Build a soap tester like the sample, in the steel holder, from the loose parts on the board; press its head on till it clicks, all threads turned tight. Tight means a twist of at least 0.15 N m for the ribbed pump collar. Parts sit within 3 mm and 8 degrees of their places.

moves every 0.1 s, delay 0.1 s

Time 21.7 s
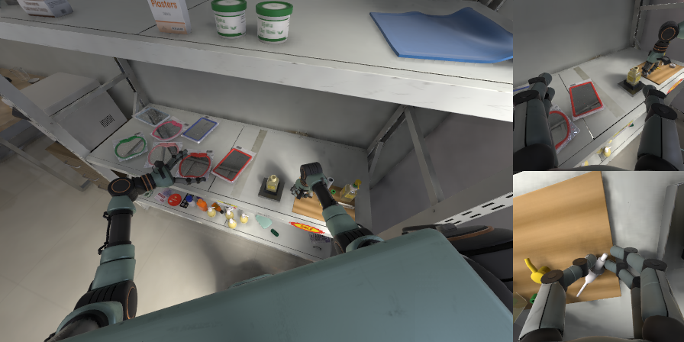C554 R555700361505600508413500549015t500489645i512525647m488516648e564625279 L433637360574525562561514422126t500575645i512426647m488426647e413623248

Rm500495499
Rt500505499
R500497499t500505499
R500489499501501501500
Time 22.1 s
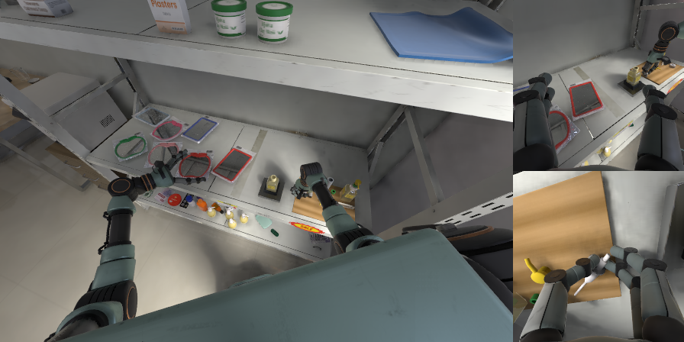C554 R555700361505600508413500549010t500494643i512525647m488516648e564625279 L433637360574525562561514422126t500575645i512426647m488426647e413623248

R500480499501502504500t500506499
R497471500504504510500t500507498
R492465501507507516500
R488463501507510521500
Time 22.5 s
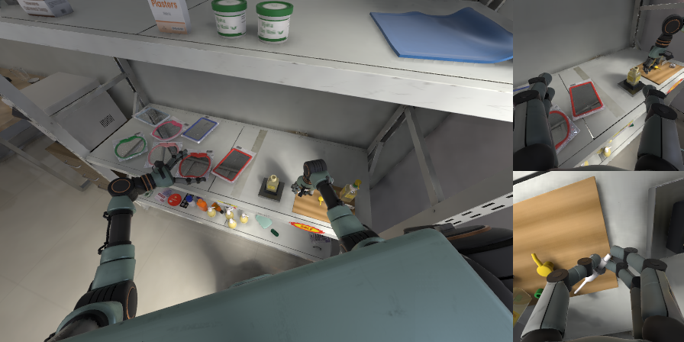C554 R554692361498599511415492551008t500495644i512525647m488517649e570625276 L433637360574525562561514422126t500575645i512426647m488426647e413623247

R485463502507511524500
R484466503507511524500
R483468503506511525500
R483469503504512526500
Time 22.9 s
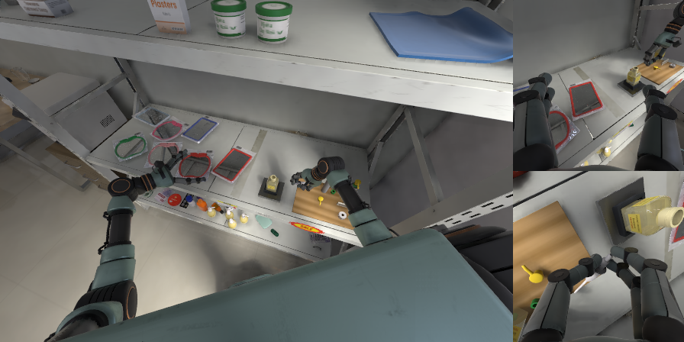C554 R547677362469592525431460561008t500497644i512525647m488518649e584622271 L433637360574525562561514422126t500575645i512426647m488426647e413623248

R483470503503512526500
R483471503503512526500
R482471503502513526500
R481471503500513526500
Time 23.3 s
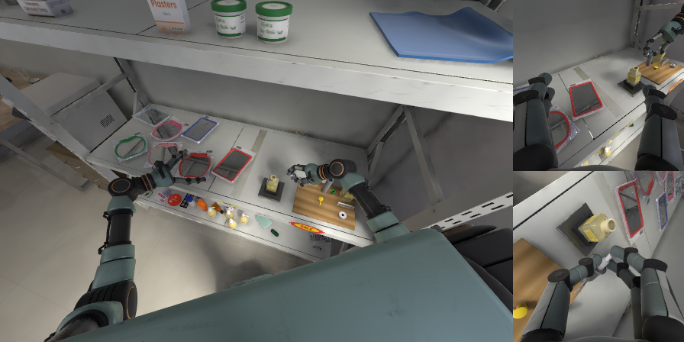C554 R539665364445575536459438567008t500497644i512525647m488518649e594617266 L433637360574525562561514422126t500575645i512426647m488426647e413623248

R480470503499513528500
R479471503497512528500
R477471503496512528500
R475473504495512528500
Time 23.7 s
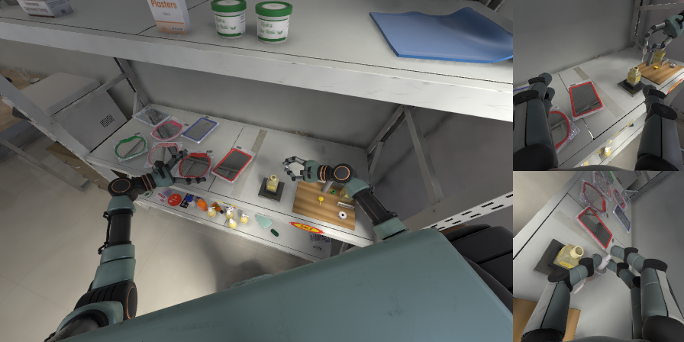C554 R531652367428550549501431572008t500497644i512525647m488518649e596617262 L433637360574525562561514422126t500575645i512426647m488426647e413623248

R475477504494512527500
R480488503494509523500
R487499501495506516500
R494503500498504509500
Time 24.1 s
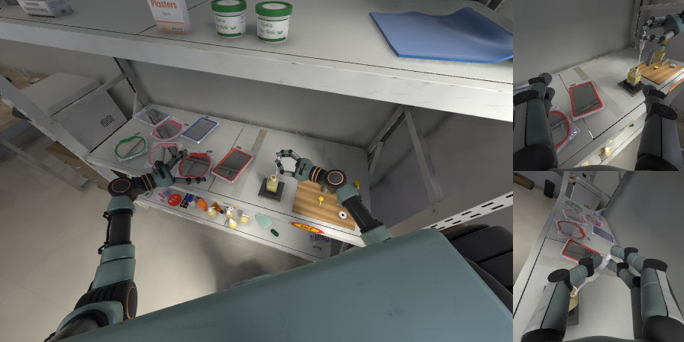C554 R520641369423523559540445574008t500497644i512525647m488518649e588622258 L433637360574525562561514422126t500575645i512426647m488426647e413623248

R499501499500501503500
hold
hold
hold
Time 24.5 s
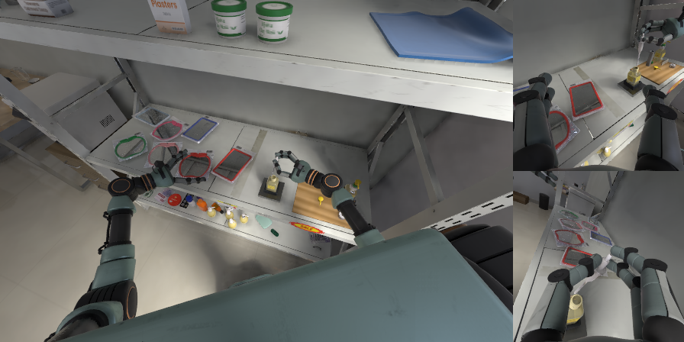C554 R518641369423516562549453573008t500497644i512525647m488518649e585624257 L433637360574525562561514422126t500575645i512426647m488426647e413623248

hold
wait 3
R499506497505500495500
R498514496510500490500
R498522496507500493500
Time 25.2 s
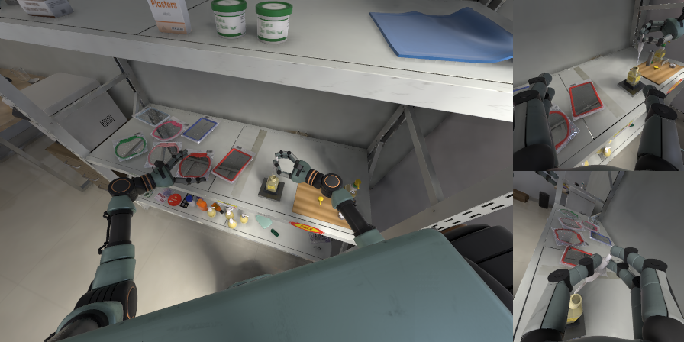C554 R518643369423517562547449572008t500497644i512525647m488518649e584624256 L433637360574525562561514422126t500575645i512426647m488426647e413623248

R499528498
R500532499
R500532499
R500531499
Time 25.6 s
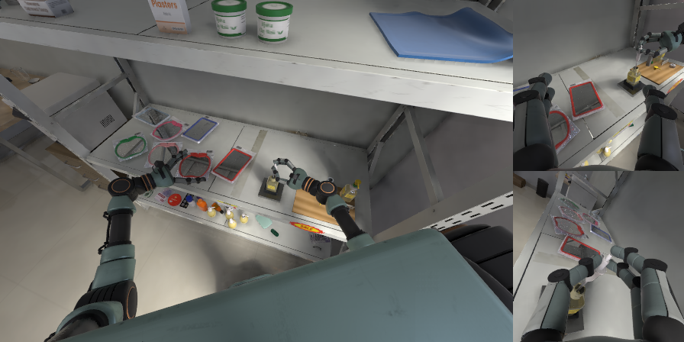C554 R517654369424517563544442569008t500497644i512525647m488518649e579626256 L433637360574525562561514422126t500575645i512426647m488426647e413623248

R500528499
R501521499500500499500
R501515498
R500511499
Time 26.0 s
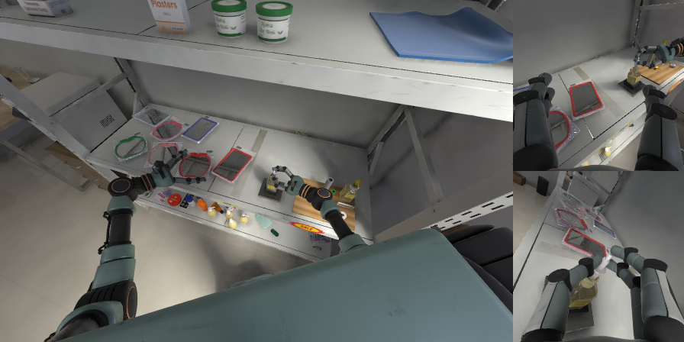C554 R517667369424518563544442569008t500497644i512525647m488518649e574627258 L433637360574525562561514422126t500575645i512426647m488426647e413623248

R500509499
R500505499
hold
hold
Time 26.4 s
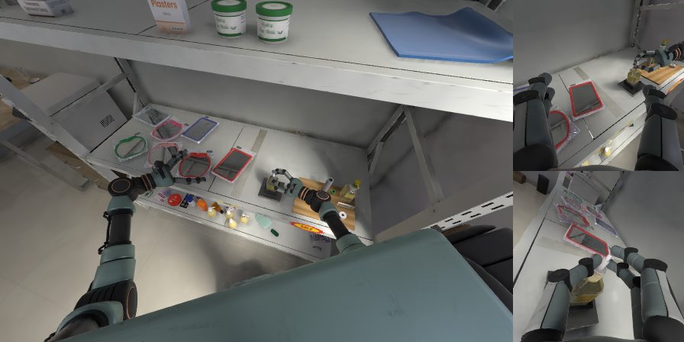C554 R517671368425518563544442569008t500497644i512525647m488518649e572628260 L433637360574525562561514422126t500575645i512426647m488426647e413623248

Rt500497500m500504500
Rt500497499m500503499
Rt500497499m500503499
Rt500497500m500504500
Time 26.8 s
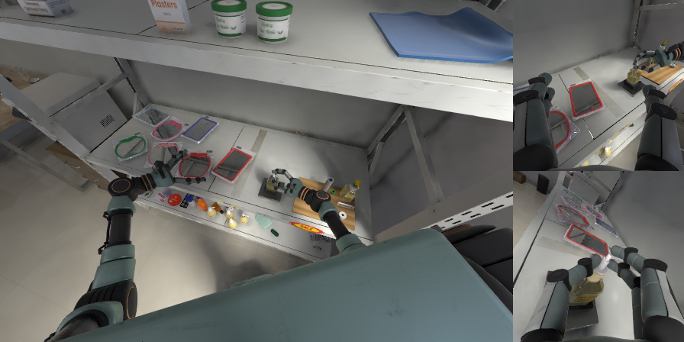C554 R517671369425518563543442569010t500495644i512525647m488520649e572628260 L433637360574525562561514422126t500575645i512426647m488426647e413623248

Rt500496499m500505500
Rt500495500
Rt500495501m500502500
Rt500493502
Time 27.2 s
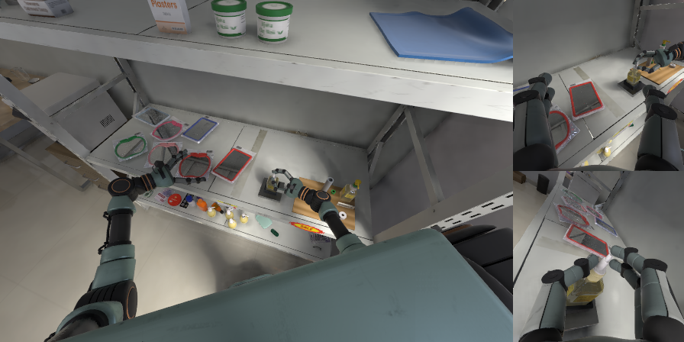C554 R517671369425518563543442569017t500491643i512525647m488524648e572628260 L433637360574525562561514422126t500575645i512426647m488426647e413623248

Rt500493502
Rt500494501
Rt500494501
Rt500494500
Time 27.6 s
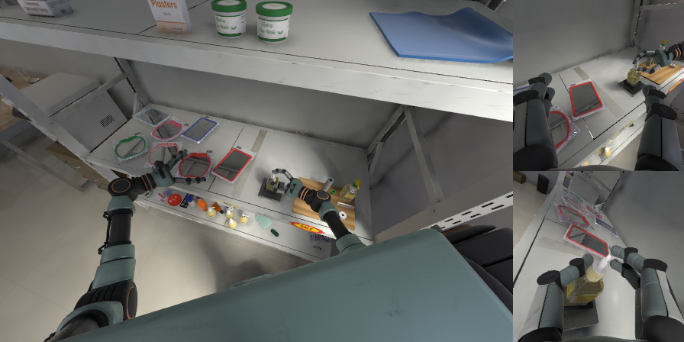C554 R517671369425518563543442569025t500483645i512525647m488525648e572628260 L433637360574525562561514422126t500575645i512426647m488426647e413623248

R502498498t500493500i500499499m500499498
R508493493t500488500i500506499m500506498
R515488488501500498500i500506500
R524486483505498489500
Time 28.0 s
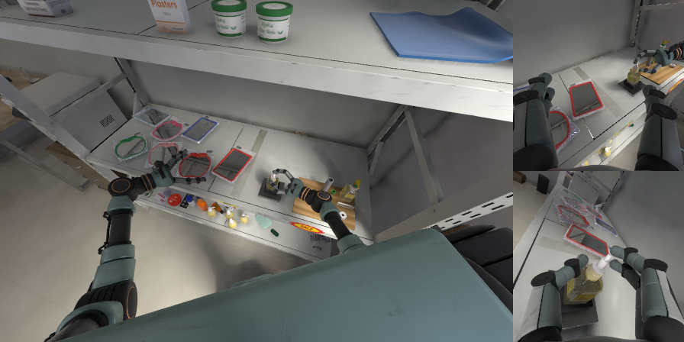C554 R519670367425518563543442569033t500475645i512525646m488525647e574627258 L433637360574525562561514422126t500575645i512426647m488426647e413623248

R532488481508495479500
R536493481510492472500i500501500
R538498482511490470500
R538501484511487469500
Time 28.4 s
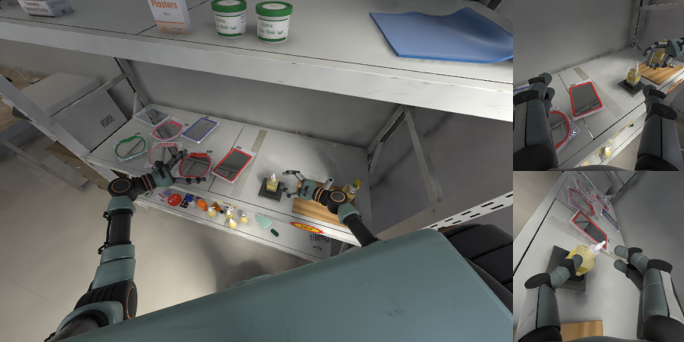C554 R531666360428533560520426564045t500468645i512531647m488531647e590621251 L433637360574525562561514422126t500575645i512426647m488426647e413623248

R536502485510486469500
R535503486509484470500
R535504486508482471500
R535505486507481471500
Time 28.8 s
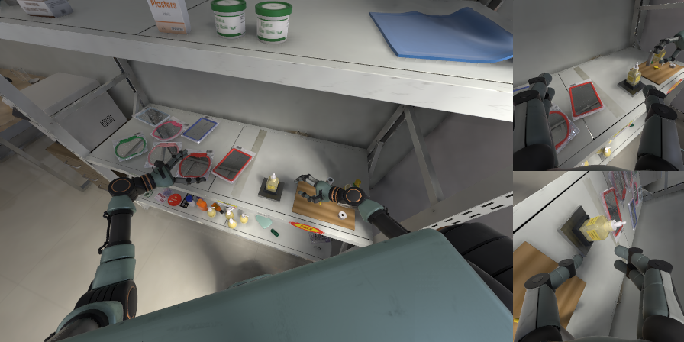C554 R546668354435554554476419553046t500468645i512531647m488531647e608608251 L433637360574525562561514422126t500575645i512426647m488426647e413623248

R533505487506480472500
R533506487505478474500
R533506487504476474500
R533507487502475475500
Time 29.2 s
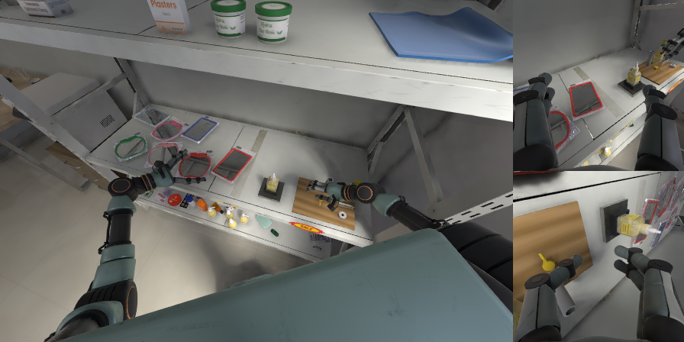C554 R561671348449575543431435531046t500468645i512531647m488531647e619595255 L433637360574525562561514422126t500575645i512426647m488426647e413623248

R532507487501474476500
R533508487500473478500
R533509487498473479500
R534511488497471479500
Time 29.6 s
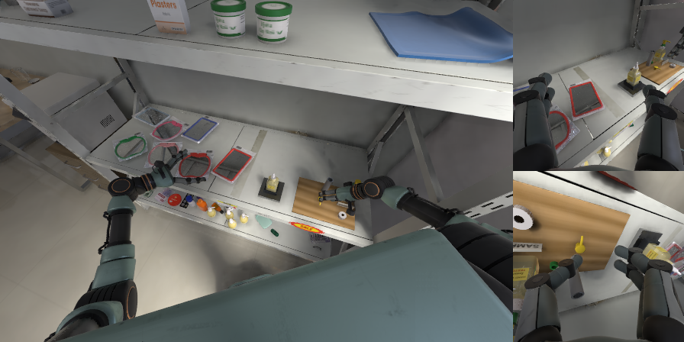C554 R576675342466590528406465496046t500468645i512531647m488531647e623588259 L433637360574525562561514422126t500575645i512426647m488426647e413623248

R534512488495471481500
R532515487494472483500
R530518488493472484500
R522518491493477487500
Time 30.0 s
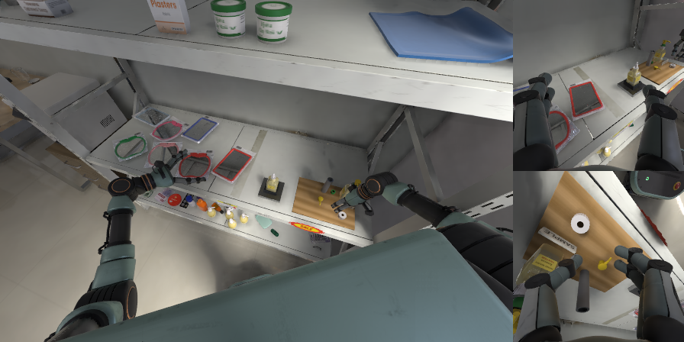C554 R592680337485598512410492456046t500468645i512531647m488531647e621591260 L433637360574525562561514422126t500575645i512426647m488426647e413623248

R512516495495483491500
R505510497497490495500
hold
hold
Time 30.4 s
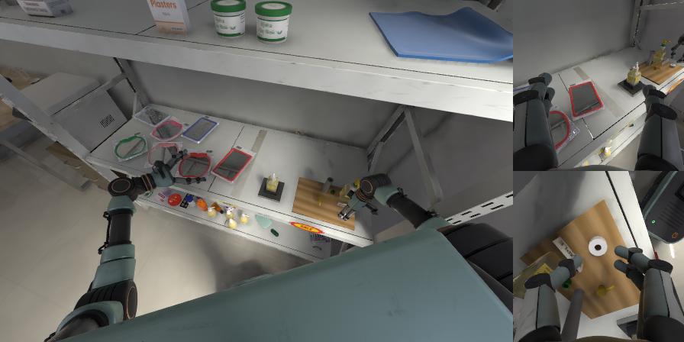C554 R601688333499600500428500431046t500468645i512531647m488531647e614601260 L433637360574525562561514422126t500575645i512426647m488426647e413623248

hold
R499499499
hold
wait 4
R501509500
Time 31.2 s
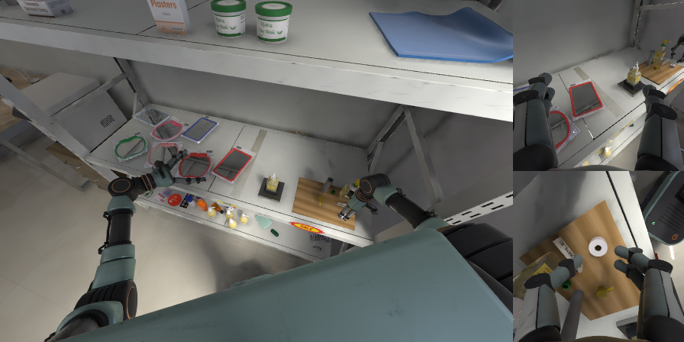C554 R601689333500600500428500430046t500468645i512531647m488531647e614601260 L433637360574525562561514422126t500575645i512426647m488426647e413623248

R502519500
R500520500
R500517500
R500514499
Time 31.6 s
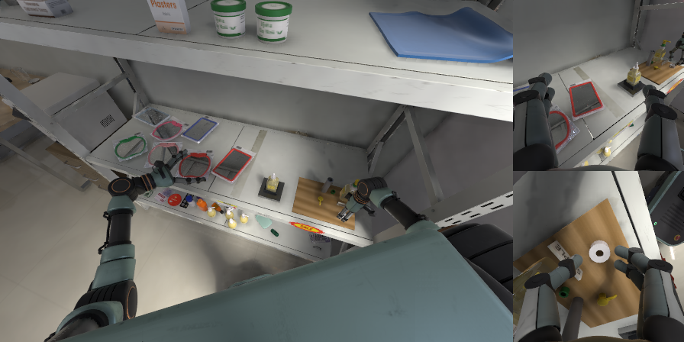C554 R601694334500600500428500430046t500468645i512531647m488531647e609606261 L433637360574525562561514422126t500575645i512426647m488426647e413623248

R499510498
R499505498
hold
hold
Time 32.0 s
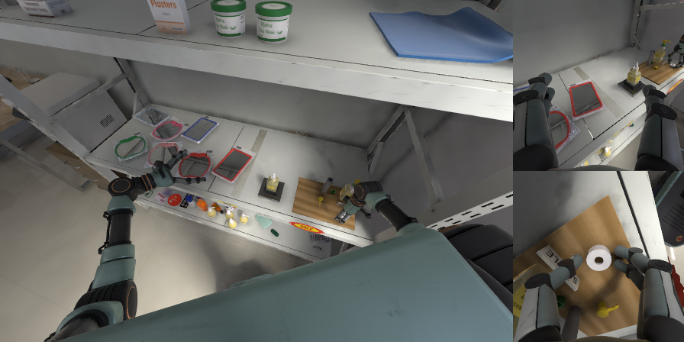C554 R601700333500600500428500430046t500468645i512531647m488531647e606609261 L433637360574525562561514422126t500575645i512426647m488426647e413623248

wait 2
R500499499t500504500i500496500m500496500
Rt500505500i500495500m500495500
Ri500495500m500495500
R500499500t500505500i500495500m500495500
Rt500505500i500495500m500495500
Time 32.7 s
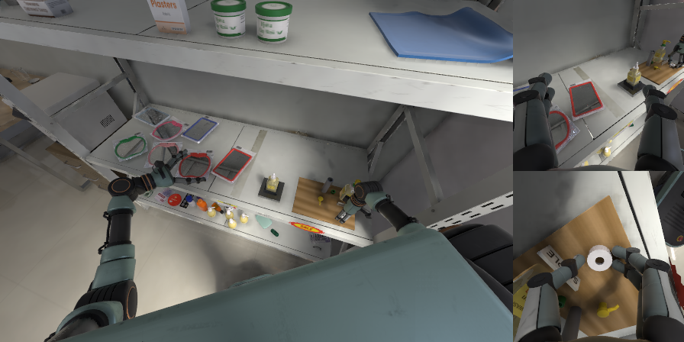C554 R601700334500600500428500430038t500472645i512527647m488527647e606609261 L433637360574525562561514422126t500575645i512426647m488426647e413623248

R500499499i500495500m500495500
Rt500505500i500495500m500495500
Rt500499500i500495500m500495500
Rt500502499i500498499m500498499
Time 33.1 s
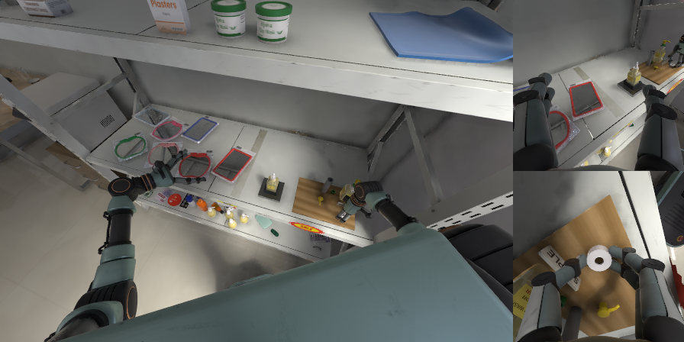C554 R601700334500600500428500430029t500476645i512522647m488522647e606610261 L433637360574525562561514422126t500575645i512426647m488426647e413623248

Rt500507498i500495498m500496498
Rt500512496i500494497m500494497
Rt500512496i500493498
Ri500492498m500493498
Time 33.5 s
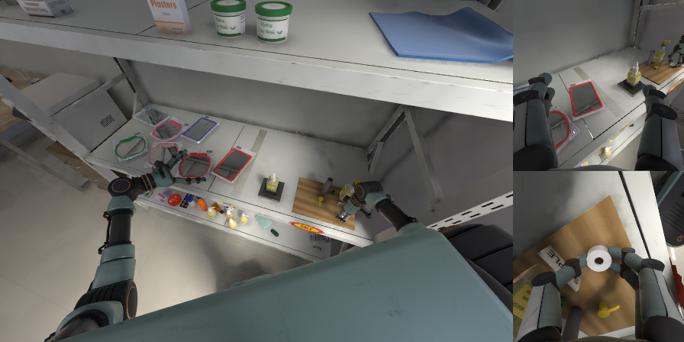C554 R601700334500600500428500430026t500477645i512521646m488521646e606610261 L433637360574525562561514422126t500575645i512426647m488426647e413623248

Rt500510497
R499499499
hold
hold
R499488500
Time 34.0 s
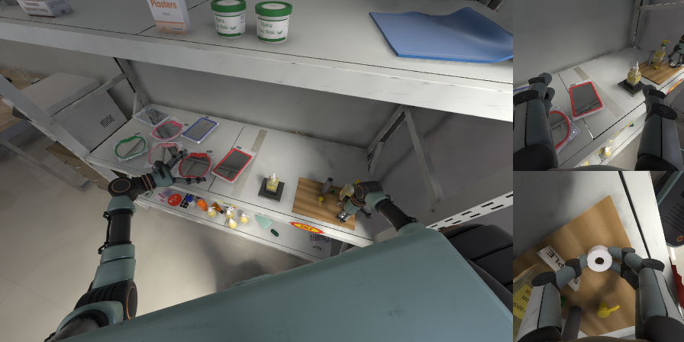C554 R601701334500600500428500430026t500478645i512521646m488521646e606610261 L433637360574525562561514422126t500575645i512426647m488426647e413623248

R496477502500499500500
R483472509500496501500
R467472517500492501500
R455473525500489500500
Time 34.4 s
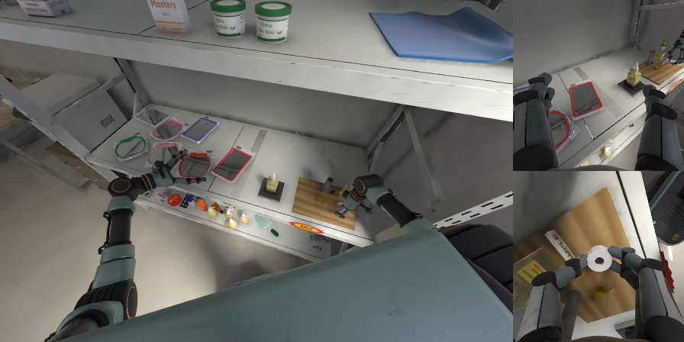C554 R596691337499600500431500427026t500478645i512521646m488521646e608607262 L433637360574525562561514422126t500575645i512426647m488426647e413623248

R450475530500488500500
R447477531500488500500
R447477530501488500500
R448476527501489500500
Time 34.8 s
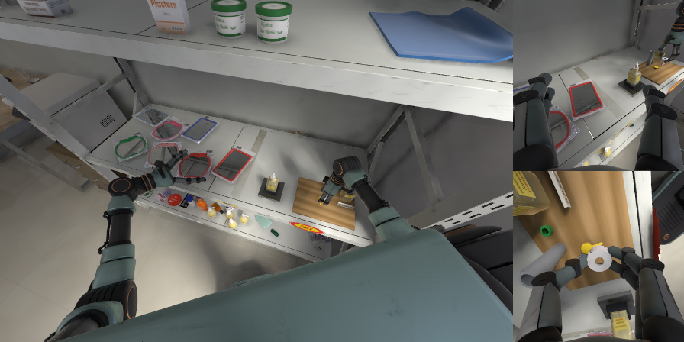C554 R577682348499600500444500417026t500478645i512521646m488521646e594617270 L433637360574525562561514422126t500575645i512426647m488426647e413623248

R447475526501489500500
R447473525500489500500
R447472523500489500500
R446472520500489500500
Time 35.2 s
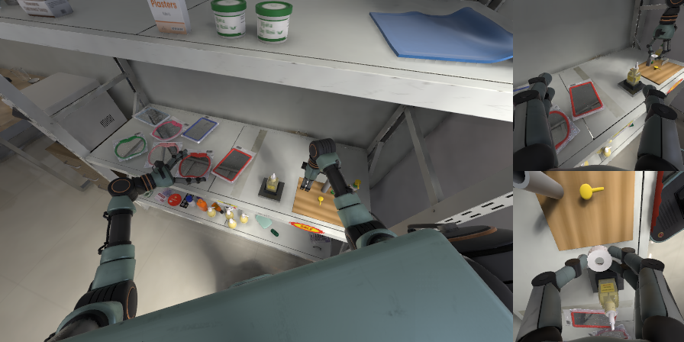C554 R552670362499600501461500408026t500478645i512521646m488521646e572622283 L433637360574525562561514422126t500575645i512426647m488426647e413623248

R446472517500489500500
R447472514500489499500
R449475511500488499500
R459485507500490500500
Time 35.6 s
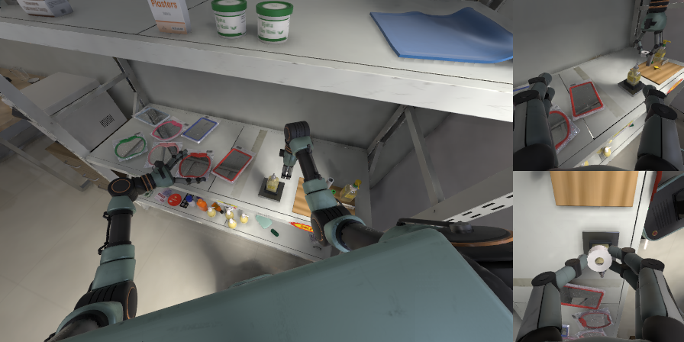C554 R528658370500600500477500403026t500478645i512521646m488521646e550620293 L433637360574525562561514422126t500575645i512426647m488426647e413623247

R472496504500493500500
R485500501
hold
hold
